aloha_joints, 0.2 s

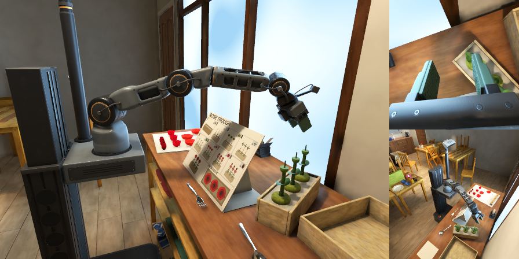R joints 27 63 33 15 50 154, 737 -299 277, 59 -7 -80, -12 -99 0, 52. Torso joints 577. Base. Camera 91 -939 500, 32 90 -28, 94 -33 0
[0.466, 1.106, 0.574, 0.266, 0.872, 2.690, 0.55, 0.577, 0.000, 0.000, 0.000]

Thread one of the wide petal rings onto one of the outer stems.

[0.402, 1.048, 0.592, 0.300, 1.021, 2.552, 0.98, 0.577, 0.000, 0.000, 0.000]
